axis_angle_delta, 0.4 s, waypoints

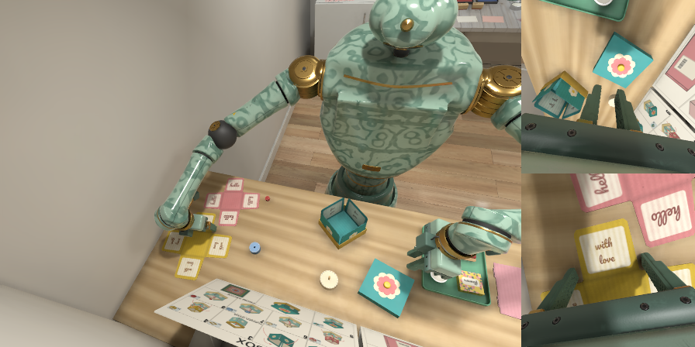R 500 -526 14, -28 -5 -96, -16 99 0, 96. L 488 118 162, 1 -30 -95, 100 0 1, 22. Base. Camera 804 -59 859, -54 -31 -78, -33 93 -14

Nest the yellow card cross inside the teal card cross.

right position: 0.0 0.1 -0.4; rotation: -0.86 -0.49 -0.14 0.4; gripper: 7.8
left position: 0.2 -0.1 0.0; rotation: 0.96 -0.08 -0.27 0.9
base: 0.0 0.0 0.0
